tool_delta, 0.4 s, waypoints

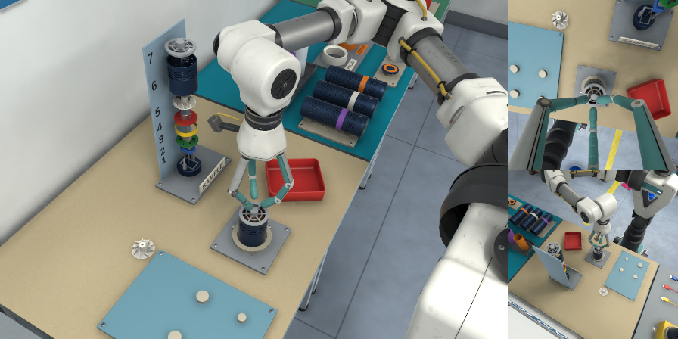R 41 653 543, 0 100 0, 73 0 68, 18, tips 0 -16 199, 13 7 198, -13 8 198. Camera 785, 4 72 69, 100 -6 0

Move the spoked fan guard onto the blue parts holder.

R504501531500500500505t500499501i503502501m498501501
